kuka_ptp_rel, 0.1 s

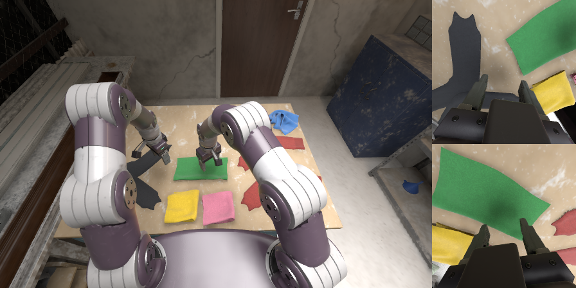R joints -29 42 22 79 0 37 -8, 460 29 896, -1 0 -100, 60 -80 0, 62. L joints 7 32 17 97 2 32 -49, 468 236 940, 2 -2 -100, -65 -76 0, 62. Torso joints 736. Base. Head 0 52. Camera 18 1 1605, 62 0 -79, 0 -100 0

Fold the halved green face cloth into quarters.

R: PTP_REL {A1 -0.32, A2 0.79, A3 -0.43, A4 -0.92, A5 -0.08, A6 0.89, A7 3.86}
L: PTP_REL {A1 0.72, A2 -0.11, A3 -0.08, A4 -0.10, A5 0.30, A6 0.05, A7 3.02}
